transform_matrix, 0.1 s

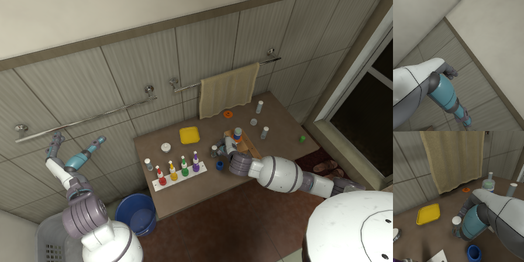R 688 -105 80, 47 39 -79, 64 -77 0, 12, tips 21 34 153, 23 78 155, 9 55 93. L 680 406 525, 85 -52 -10, -52 -86 3, 119, tips 21 13 152, 30 -130 154, 6 -130 154. Base. Camera 176 224 1106, 53 -23 -82, -42 -91 -2
right matrix: 0.603 0.642 0.474 0.688 0.508 -0.767 0.393 -0.105 0.615 0.004 -0.788 0.080; gripper: 0.012; thumb: 0.021 0.034 0.153; index: 0.023 0.078 0.155; middle: 0.009 0.055 0.093
left matrix: 0.103 -0.516 0.850 0.680 -0.022 -0.856 -0.517 0.406 0.994 0.035 -0.100 0.525; gripper: 0.119; thumb: 0.021 0.013 0.152; index: 0.030 -0.130 0.154; middle: 0.006 -0.130 0.154
base: 0.000 0.000 0.000

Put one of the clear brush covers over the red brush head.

right matrix: 0.603 0.642 0.474 0.688 0.508 -0.767 0.393 -0.105 0.615 0.004 -0.788 0.084; gripper: 0.000; thumb: 0.021 0.039 0.152; index: 0.024 0.072 0.153; middle: 0.009 0.055 0.090
left matrix: 0.103 -0.516 0.850 0.681 -0.022 -0.856 -0.517 0.406 0.994 0.035 -0.100 0.525
